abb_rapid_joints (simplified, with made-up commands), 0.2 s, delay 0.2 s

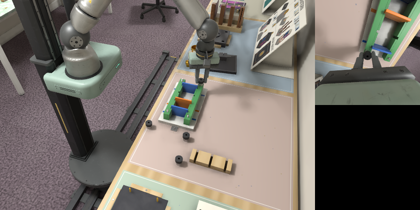R joints -37 38 -37 104 30 48 53, 547 77 76, 0 0 -100, -93 -36 0, 23. Torso joints 534. Camera 661 -758 754, -25 66 -71, 94 33 -2
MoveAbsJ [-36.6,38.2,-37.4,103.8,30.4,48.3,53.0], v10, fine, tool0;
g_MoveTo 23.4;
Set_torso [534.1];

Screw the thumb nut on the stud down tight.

MoveAbsJ [-44.5,43.1,-49.2,103.7,40.8,52.5,94.9], v300, fine, tool0;
g_MoveTo 0.4;
